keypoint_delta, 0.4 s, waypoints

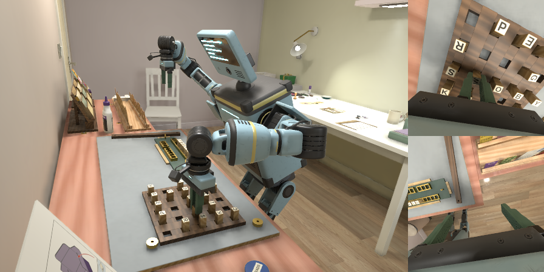R -191 252 1478, 0 100 0, -39 0 92, 110. L -2 475 679, -1 100 0, -53 0 85, 16. Base. Camera 1509, 2 35 94, 100 -4 0

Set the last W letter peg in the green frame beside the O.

L499440507508500487490500513 B500500500
